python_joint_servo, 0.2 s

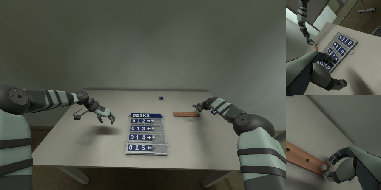R joints 102 29 27 46 23 -14 -30, 692 -416 51, 1 0 -100, 95 -31 1, 29, tips 12 18 105, 20 60 105, 5 60 106, -9 33 55. L joints 132 22 -4 86 -37 -49 -81, 510 228 137, 0 0 -100, -1 100 0, 48, tips 13 -9 105, 20 -69 106, 5 -69 105, -8 -34 55. Torso joints 675. Base. Camera 142 2 641, 78 2 -62, 3 -100 0
right.servo_j([1.778, 0.501, 0.469, 0.796, 0.396, -0.252, -0.522])
right.gripper.move(0.029)
right.move_thumb(0.012, 0.018, 0.105)
right.move_index(0.020, 0.060, 0.105)
right.move_middle(0.005, 0.060, 0.106)
right.move_ring(-0.009, 0.033, 0.055)
left.servo_j([2.303, 0.389, -0.076, 1.503, -0.651, -0.856, -1.409])
left.gripper.move(0.048)
left.move_thumb(0.013, -0.009, 0.105)
left.move_index(0.020, -0.069, 0.106)
left.move_middle(0.005, -0.069, 0.105)
left.move_ring(-0.008, -0.034, 0.055)
torso.move(0.675)
base.move(0.000, 0.000, 0.000)

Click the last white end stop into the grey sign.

right.servo_j([1.740, 0.495, 0.472, 0.770, 0.375, -0.246, -0.515])
right.gripper.move(0.028)
right.move_thumb(0.012, 0.020, 0.105)
right.move_index(0.020, 0.059, 0.105)
right.move_middle(0.005, 0.059, 0.105)
right.move_ring(-0.009, 0.034, 0.055)
left.move_index(0.020, -0.070, 0.106)
